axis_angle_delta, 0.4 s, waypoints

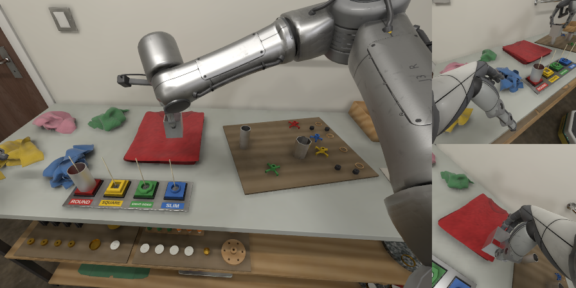R 667 -27 210, 2 0 -100, 98 -19 2, 46, tips 13 18 134, 26 80 135, 7 80 135, -11 47 60. L 640 491 146, -26 -42 -87, -85 53 0, 104, tips 9 10 133, 25 -112 135, 7 -113 135, -11 -113 131. Base. Head -15 40. Camera 138 -20 537, 74 -20 -64, -26 -97 0

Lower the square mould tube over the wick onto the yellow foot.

right position: -4.3 14.4 1.5; rotation: -0.03 0.04 -1.00 4.9; gripper: 3.1; thumb: 0.1 1.2 -0.2; index: -0.1 -0.6 0.0; middle: 0.0 -0.6 -0.1; ring: 0.0 -0.1 0.0
left position: 0.0 0.0 0.0
base: 0.0 0.0 0.0
